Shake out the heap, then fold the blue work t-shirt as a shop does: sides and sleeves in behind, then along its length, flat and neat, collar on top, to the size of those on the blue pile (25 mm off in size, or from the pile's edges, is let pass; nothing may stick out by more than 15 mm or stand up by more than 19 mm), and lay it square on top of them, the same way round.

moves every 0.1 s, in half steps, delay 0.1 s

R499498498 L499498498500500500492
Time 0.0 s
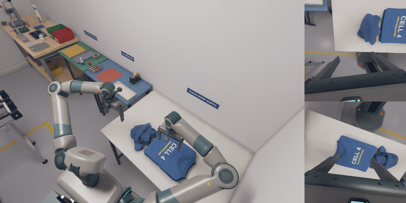C548 R527744377500600500416500554128e578689310 L434739429500600500584500446128e350685440

L513510494504502498500
L534530488506506495485
L557550481510508493500
L574564479513510489488
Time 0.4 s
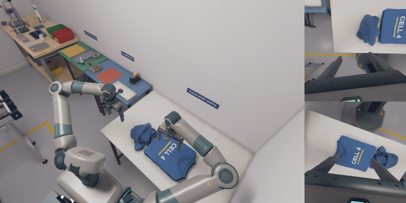C548 R527744377500600500416500554128e578689310 L437742429502600502583500444109e352685441

L584572477514512488500e570512521
L586574476514514488489e576510519
L585574474514514488500
L585574474514512487491
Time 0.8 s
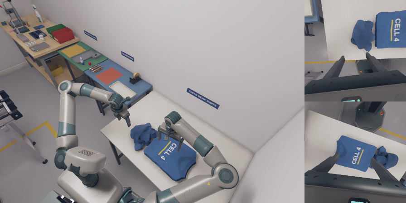C548 R527744377500600500416500554128e577689310 L451754425508599510579500439085e364687445

L583572473514512487500
L575564476512512488500
L556546482509508491500
L529524490
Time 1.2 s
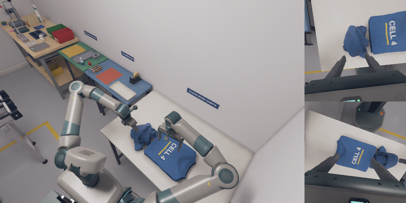C548 R527744377500600500416500554128e577689310 L465767421515597517574500433076e378690447

L509508496503502496500
hold
hold
L499498498
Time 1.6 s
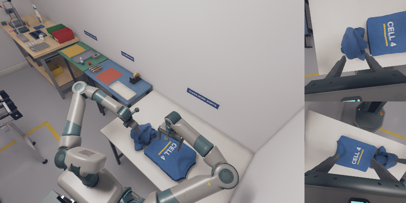C548 R527744376500600500416500554128e577689310 L468769421517597518573500432076e382692448

hold
hold
hold
L496496497
hold
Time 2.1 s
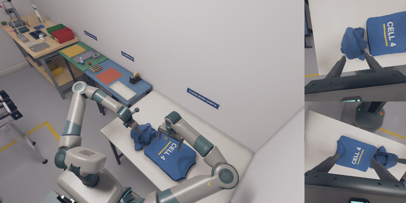C548 R527744376500600500416500554128e577689310 L468769421517597518573500432076e382692448

hold
L499498498
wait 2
L503522510500500500497
L509546522500500500495e505530511
L511572532e507544514
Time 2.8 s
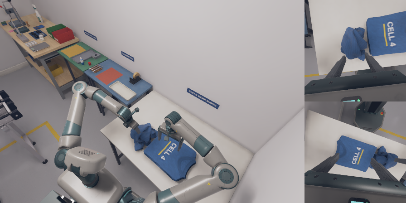C548 R527744376500600500416500554128e577689310 L468769421517597518573500432074e382692448

L513582536
L512588534
L512590530
L510586524
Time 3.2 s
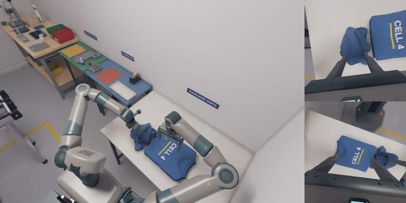C548 R527744377500600500416500554128e577689310 L470783427516597518573500432071e384701451

L510576520
L505552511502500499497
hold
hold
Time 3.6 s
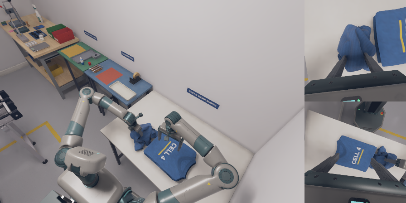C548 R527744377500600500416500554128e577689310 L472796431516597518573500432071e386710452

L497498499500500500490
L497498499500500500490
L498498501499500498490
L499498498499500498490
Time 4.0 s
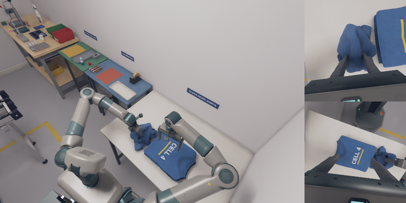C548 R527744376500600500416500554128e577689310 L472797431516597518573500432059e386711453

L499498498500500500490
L499498498500500500490
L499498498500500500490
L499498498500500500490
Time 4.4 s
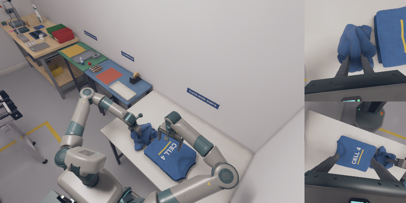C548 R527744377500600500416500554128e577689310 L472797431517597518573500432039e386711453

L499498498500500500490
L499498498500500500490
L499498498500500500490
L499498498500500500490
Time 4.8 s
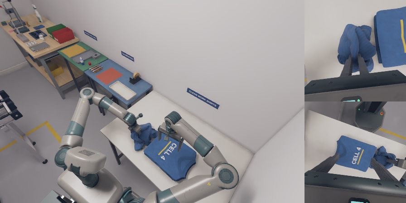C548 R527744377500600500416500554128e577689310 L472797431517597518573500432019e386711453

L497500499500500500495
L497500499500500500495
hold
hold
